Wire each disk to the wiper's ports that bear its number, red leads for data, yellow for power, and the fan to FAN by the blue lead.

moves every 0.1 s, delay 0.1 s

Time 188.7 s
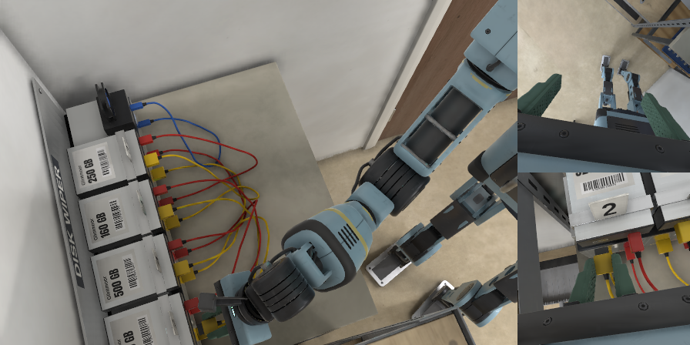C569 R479729264445581481467500595023e561711326 L620665231500600500433500574110e679631188

R494501499
R493502498
R492502497
R490501497
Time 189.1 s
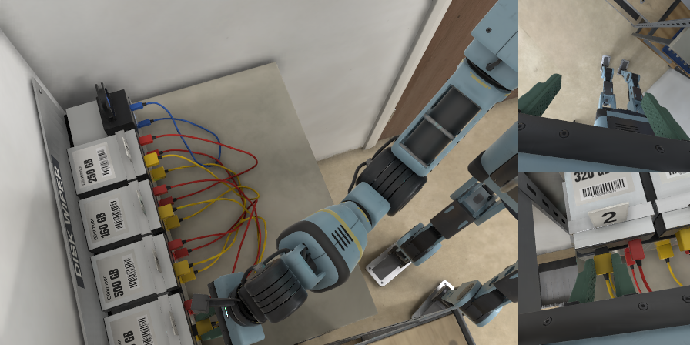C569 R476729264445581481467500595023e559710326 L620665231500600500433500574110e679631188

R487502497
R485503497
R483504496
R482504496
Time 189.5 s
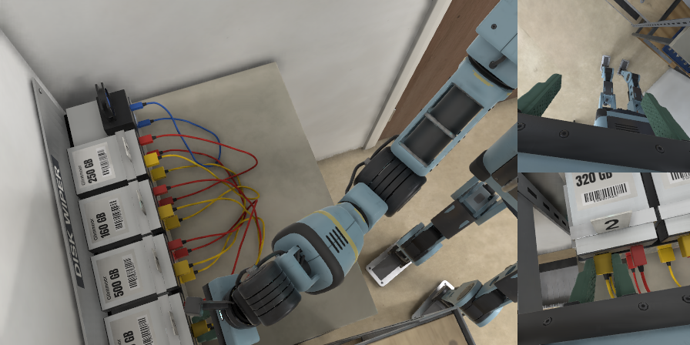C569 R474729262446582481467500594023e557707324 L620665231499600500433500574110e679631188

hold
hold
hold
R491503499
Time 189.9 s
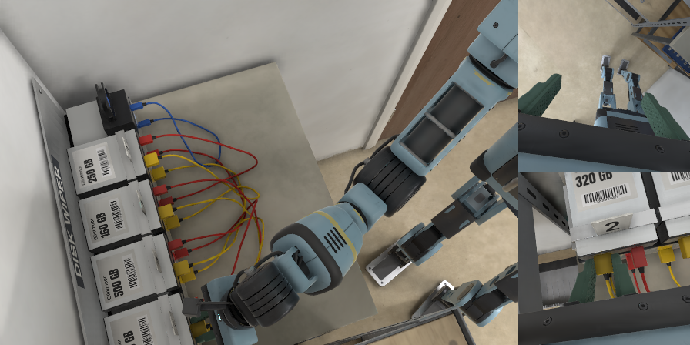C569 R474729262447583482467500595023e556707324 L621665232499600500433500574110e679631188

R497502500
R500502501
R501501501
hold
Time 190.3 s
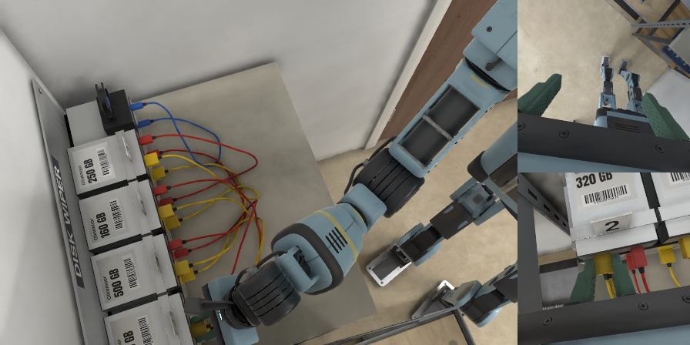C569 R474729262445581481467500595023e557708324 L619665231500600500433500574110e679631188

hold
hold
R501501501500500500510
hold
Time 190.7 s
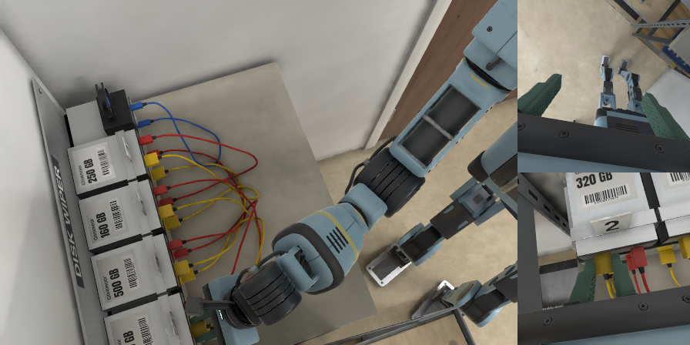C569 R474729263445581481467500595025e558708325 L619665231500600500433500574110e679631188

hold
hold
hold
R502497501
R504493502500500500512
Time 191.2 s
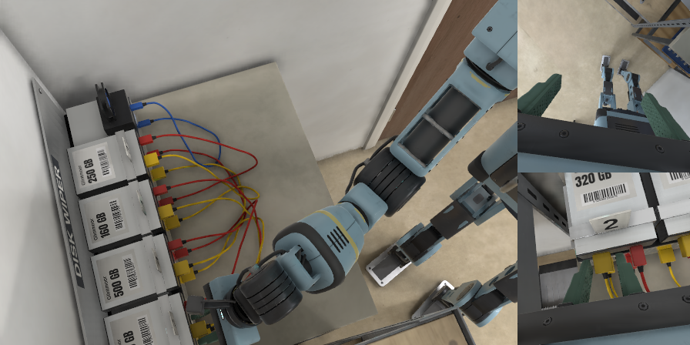C569 R474729263445581481467500595033e558709325 L619665231500600500433500574110e679631188

R510488503
R516486506500500500540
R523487514500500500540
R528489522500500501531e515518517
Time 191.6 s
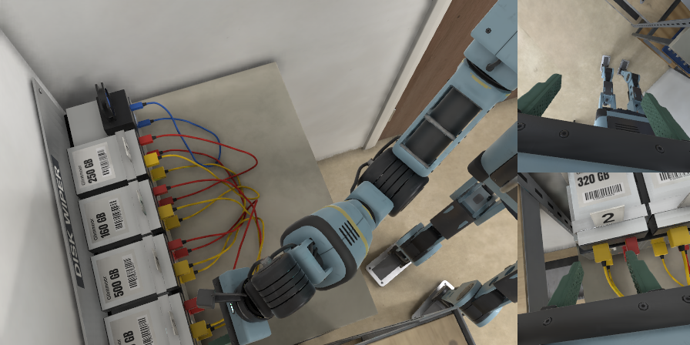C569 R480724265445581481467500594066e560710326 L619665231500600500433500574110e679631188

R528489533500500502500
R526489543500500502500
R524488548499500502500
R522487549499500502500
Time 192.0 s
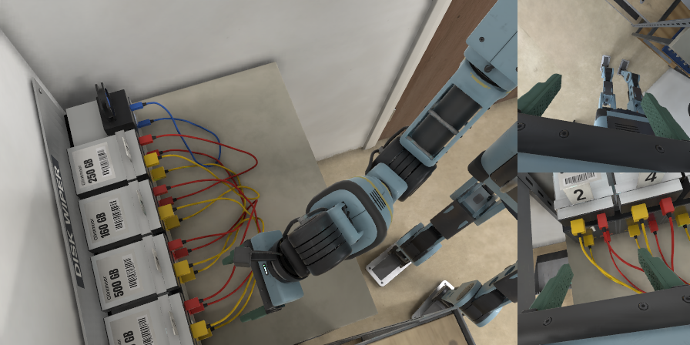C569 R492719281442579480467500594090e567719335 L620665231500600500433500574110e679631188

R520487548500500502500
R518489543500500502500
R514492532
R508495521
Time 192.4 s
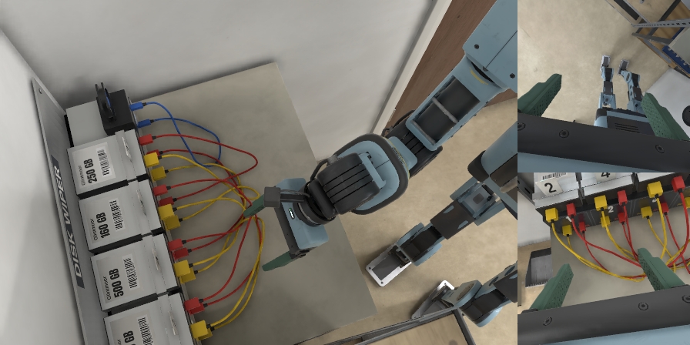C569 R500713301440577479467500594090e574726348 L620665231500600500433500574110e679631188

R503498510
hold
hold
hold
hold
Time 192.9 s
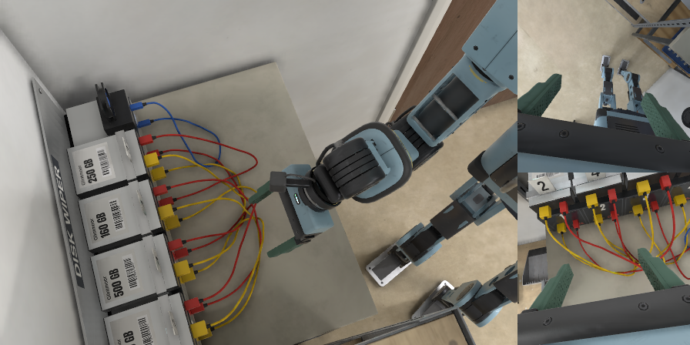C569 R501713305440577479467500594090e575726352 L620665231500600500433500574110e679631188

hold
hold
R500500500500500501500
hold
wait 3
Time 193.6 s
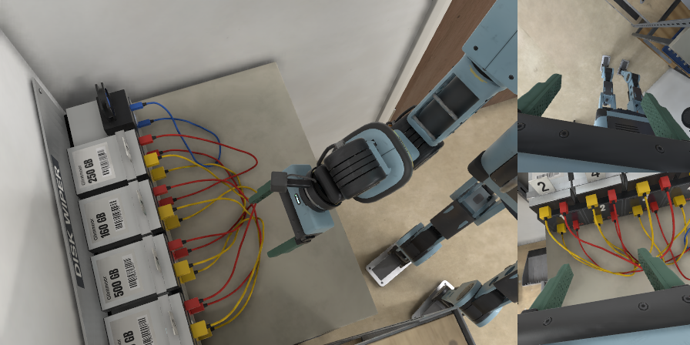C569 R502713305439577479467500594090e575727352 L620665231500600500433500574110e679631188

hold
hold
hold
hold
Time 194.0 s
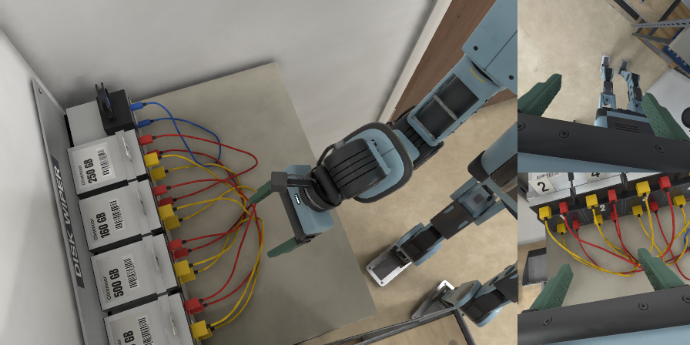C569 R501713305439577479467500594090e575727352 L620665231500600500433500574110e679631188

hold
hold
hold
hold
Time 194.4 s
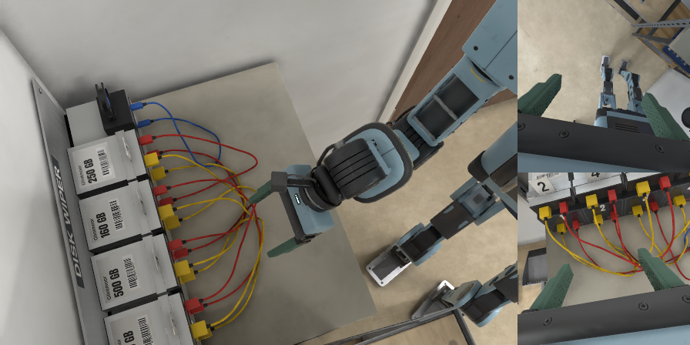C569 R501713305439577479467500594090e575727352 L620665231500600500433500574110e679631188

done
